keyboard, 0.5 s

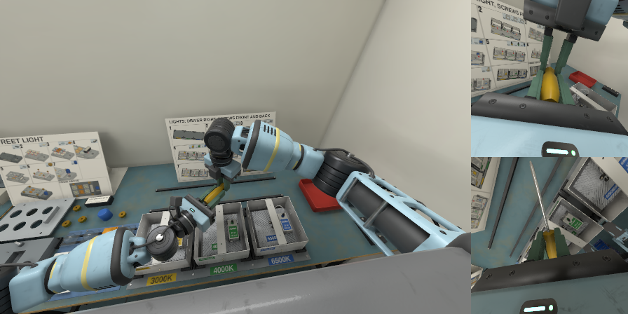R -42 440 342, -1 100 -1, 80 0 -60, 20. L -60 445 318, 61 3 79, 79 -2 -61, 26. Base. Head -8 42. Camera 639, 0 67 74, 100 0 0

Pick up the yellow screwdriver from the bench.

R> z13 L> x25
